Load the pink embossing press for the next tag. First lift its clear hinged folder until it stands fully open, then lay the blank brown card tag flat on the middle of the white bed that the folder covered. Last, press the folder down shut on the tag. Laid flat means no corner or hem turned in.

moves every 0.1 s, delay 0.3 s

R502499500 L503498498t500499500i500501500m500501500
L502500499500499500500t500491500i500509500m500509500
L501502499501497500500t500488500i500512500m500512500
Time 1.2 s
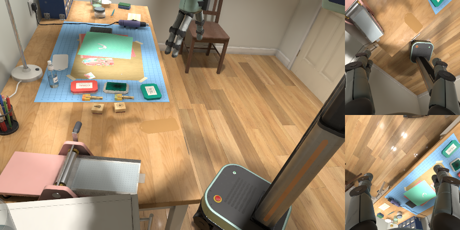C540 R554586590500600500442500419126t500425646i512574647m488574647e618545546 L519576419500600500558500581126t500575645i512426647m488426647e553506348

L500505500503493499500t500489500i500511500m500511500e500503501
L498508500504489497500t500492500i500511500m500511500e500493499
L497513499505484496500t500494500i500511500m500511500e499496501
L496518500506480494500t500494500i500511500m500511500e503507498
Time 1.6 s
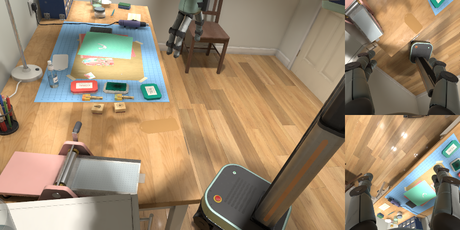C540 R554586591500600500442500419126t500425646i512574647m488574647e618545546 L519577420501600501555499583111t500565646i512436647m488436647e553507348

L495522500508474493500t500494500i500511500m500511500e504520499
L494526500509470492500t500493500i500511500m500511500e507527498
L494531500510465490500t500492500i500511500m500511500e510530497
L495535500511463489500t500492500i500511500m500511500e512531497
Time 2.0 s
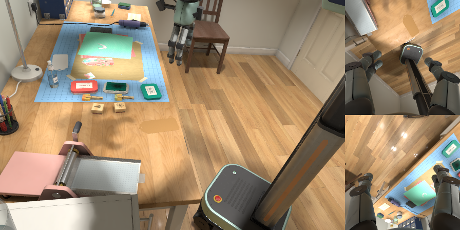C540 R554587591500600500442500419126t500425646i512574647m488574647e618546545 L517583420507599510533488594090t500557646i512449647m488449647e553507348

L496536500511460489500t500491500i500512500m500512500e513530497
L497536499510460488500t500491500i500512500m500512500e515529497
L498534499509460488500t500491500i500512500m500512500
L498534498509460488500t500489500i500511500m500511500
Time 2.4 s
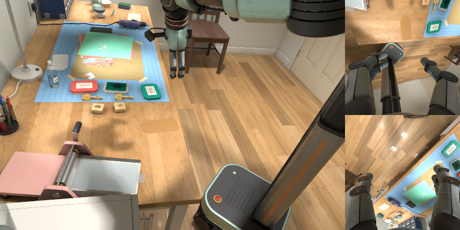C540 R554586590500600500442500419126t500425646i512574647m488574647e618545545 L513597421512595530479473594068t500548646i512462647m488462647e557518346

L499532497510460488500t500488500i500506500m500506500
L500531495510460487500t500487500i500504500m500504500
L500529493510460487500t500497499i500502499m500502499
L499528493510461488500t500491497i500509498m500509498
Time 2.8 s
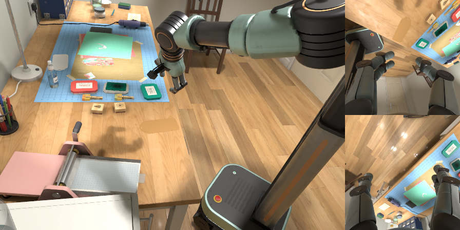C540 R554586590500600500442500419126t500425646i512574647m488574647e618545546 L512613421505588548426471561042t500535646i512476647m488476647e563529345

L499526491510461488500t500495500i500501500m500501500
L500525489511461488500t500490498i500505499m500505499
L500523487512461488500t500482494i500511496m500511496
L499522486513460488500t500500501i500497501m500497501
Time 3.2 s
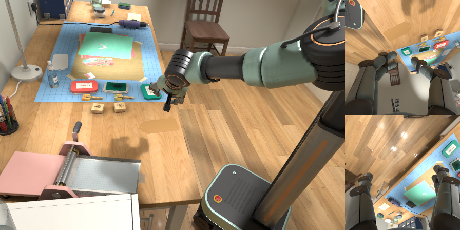C540 R554586590500600500442500419126t500425646i512574647m488574647e618545546 L510626419489580559402483505026t500525645i512482646m488482646e572538344

L499519485513462489500
L499518483514461489500
L499516481515461490500t500504501
L499515479516461491500
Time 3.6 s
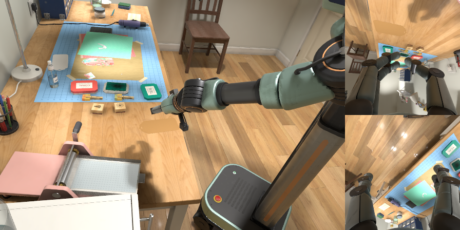C540 R554586590500600500442500419126t500425646i512574647m488574647e618545546 L509636413468572561414505449013t500516643i512485645m488485645e582545344

L500515476516462491500
L500515474517461492500
L501513476516465493500
L502510480514471495500
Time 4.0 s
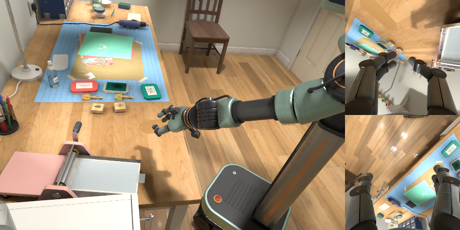C540 R554586590500600500442500419126t500425646i512574647m488574647e618545546 L507643405445566552458531415025t500522646i512479647m488479647e591551345

L502509481513474497500
L502509480514472498500
L502510477518468498500
L504512474520464498500
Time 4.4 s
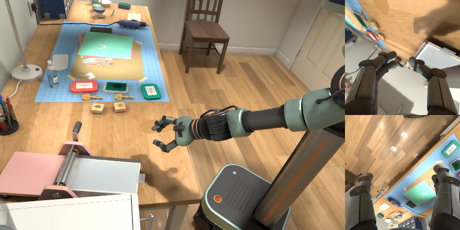C540 R554586590500600500442500419126t500425646i512574647m488574647e618545546 L507648395430562535504553415025t500522646i512479647m488479647e598556348

L506515473521462498500
L507516475520464499500
L507514479518467500500
L508513483516470501500
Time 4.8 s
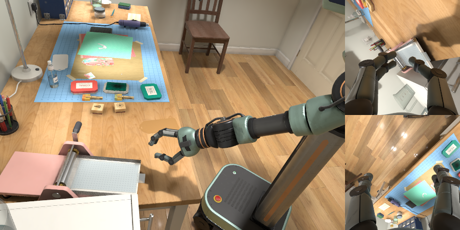C540 R554586590500600500442500419126t500425646i512574647m488574647e618545546 L507653384420558514542571444025t500522646i512479647m488479647e604561352

L508512486515474502500
L506510490512479502500
L505508493510483501500
L504505495507488501500
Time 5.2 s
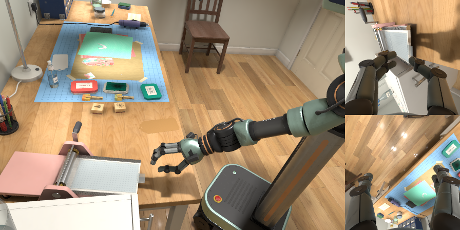C540 R554586590500600500442500419126t500425646i512574647m488574647e618545546 L510659375418557491558581488025t500522646i512479647m488479647e607567359

L503503497504492501500
L502501499502496501500
L502500499
hold
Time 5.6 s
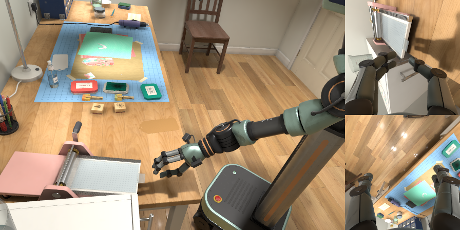C540 R554586591500600500442500419126t500425646i512574647m488574647e618545546 L512663372420557481556582512025t500522646i512479647m488479647e608570364

hold
hold
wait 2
L501498500
hold
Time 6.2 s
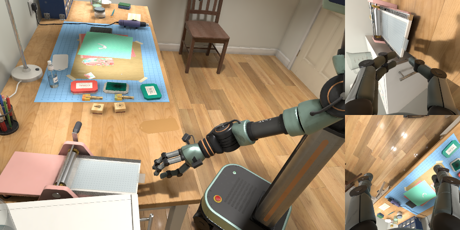C540 R554586591500600500442500419126t500425646i512574647m488574647e618545546 L512663372420557480555582514025t500522646i512479647m488479647e608570364

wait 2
L498504500
L493511500
L485519501
L479523502
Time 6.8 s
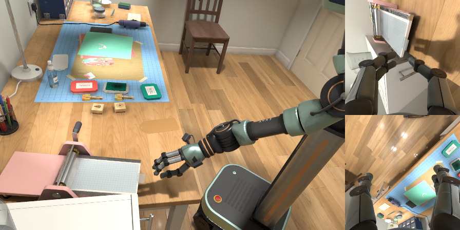C540 R554586591500600500442500419126t500425646i512574647m488574647e618545546 L512663372420557480555582514025t500522646i512479647m488479647e608570364

L477518502
L479508501
L483494500500500499500
L487482499499501498500
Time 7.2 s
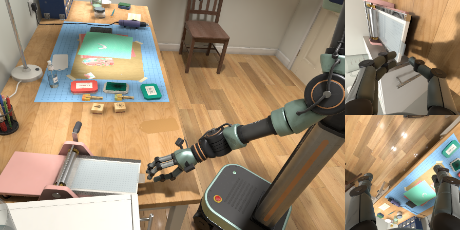C540 R554586590500600500442500419126t500425646i512574647m488574647e618545546 L506670372420557480555582514025t500522646i512479647m488479647e601575372

L491472499498502497500
L493465500497503496500
L490459501497504494500
L484456501497505493500
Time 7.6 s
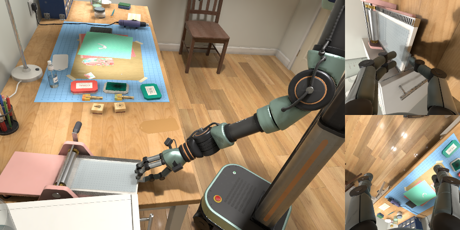C540 R554587591500600500442500419126t500425646i512574647m488574647e618545546 L498670372421558480556581513026t500522646i512479647m488479647e595575374

L478454501498506493500
L473454501499506493500
L470457501500506492500
L466459501500506492500
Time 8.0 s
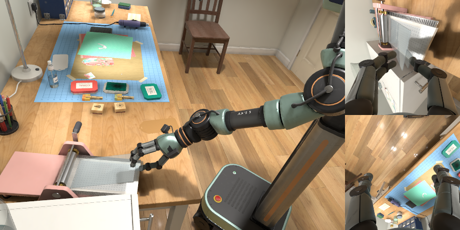C540 R554586590500600500442500419126t500425646i512574647m488574647e618545546 L493654372425563481563577507026t500522646i512479647m488479647e595567360

L462464501501505493500
L457467501502505493500
L455473500503504493500
L452477499504504493500
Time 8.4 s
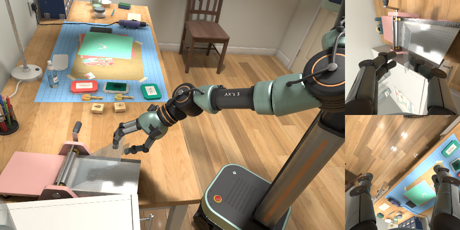C540 R554586590500600500442500419126t500425646i512574647m488574647e618545546 L480636373431571487572570500026t500522646i512479647m488479647e582553350

L455484499504503493500
L459490500504502494500
L462493501504501495500
L470496501502501496500
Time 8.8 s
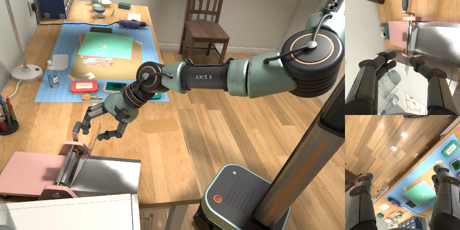C540 R554586590500600500442500419126t500425646i512574647m488574647e618545546 L460625373438578494578562498026t500522646i512479647m488479647e567549354

L476498501501501497500
L484500501500500498500
L490499501500500498500
L497498501
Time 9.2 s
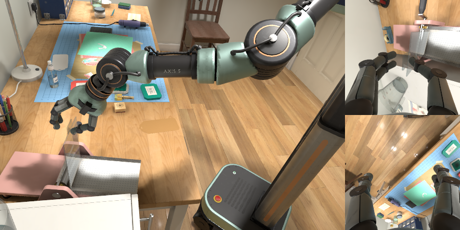C540 R554586590500600500442500419126t500425646i512574647m488574647e618545545 L444622372445583500583555499026t500522646i512479647m488479647e553552371

hold
hold
hold
L502498500
